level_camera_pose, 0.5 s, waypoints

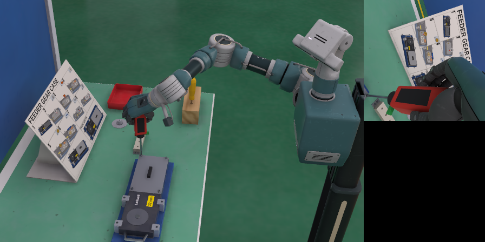R -121 1008 1325, -5 87 49, -99 2 -14, 36, tips 15 18 124, 21 68 125, 4 70 125, -12 71 121, -28 66 109. Base. Camera 1236, 2 60 80, 100 -3 0
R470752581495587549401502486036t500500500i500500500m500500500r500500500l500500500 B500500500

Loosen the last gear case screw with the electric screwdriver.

R470752581494587549401501486022t503534490i499482494m500490497r500497500l502499500 B500499499
